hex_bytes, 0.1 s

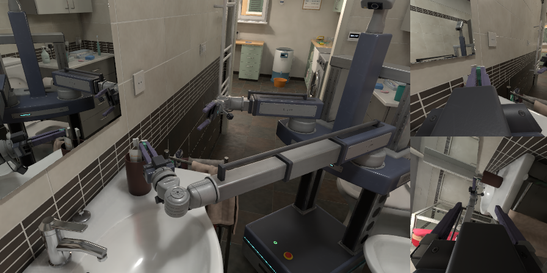R 7 454 1035, -41 0 -91, -23 97 10, 80. L -173 413 714, -50 -17 85, 86 0 51, 9. Camera 592, 2 46 89, 100 -4 0

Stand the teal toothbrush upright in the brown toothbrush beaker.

800800800800800800000800800800800800800B30
